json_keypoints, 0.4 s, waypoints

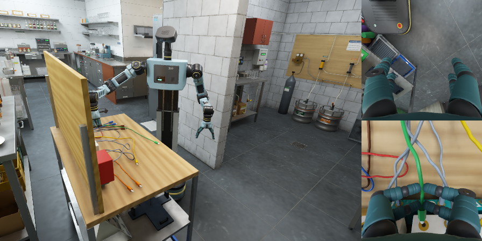R 510 -416 951, 0 0 -100, 76 66 0, 1, tips 19 -8 109, 19 9 109, -19 9 108, -19 -8 109. L 272 339 834, 0 0 -100, 0 100 0, 112, tips 19 66 131, 19 -66 131, -19 -66 131, -19 66 131. Base. Camera 1660 188 1540, -92 -3 -39, -6 100 5
{"right": {"points": [510.0, -416.6, 1071.0, 502.5, -423.2, 951.0, 518.2, -409.6, 951.0], "thumb": [18.6, -7.9, 109.2], "index": [18.6, 9.1, 108.7], "middle": [-18.6, 8.9, 108.4], "ring": [-18.6, -8.4, 108.6]}, "left": {"points": [272.0, 338.8, 954.4, 271.7, 405.0, 834.6, 271.6, 273.3, 834.2], "thumb": [18.6, 66.0, 131.1], "index": [18.6, -66.1, 131.1], "middle": [-18.6, -66.1, 131.1], "ring": [-18.6, 66.0, 131.1]}, "base": [0.0, 0.0, 0.000]}

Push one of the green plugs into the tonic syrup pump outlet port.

{"right": {"points": [522.1, -424.6, 1072.6, 511.8, -428.2, 952.7, 526.9, -414.8, 952.7], "thumb": [18.6, 7.5, 94.4], "index": [18.6, -12.9, 86.0], "middle": [-18.6, -12.2, 87.0], "ring": [-18.6, 11.9, 87.0]}, "left": {"points": [271.9, 338.8, 954.5, 271.6, 404.9, 834.7, 271.6, 273.2, 834.4], "thumb": [18.6, 66.1, 131.0], "ring": [-18.6, 66.1, 131.0]}, "base": [0.1, 0.1, 0.000]}
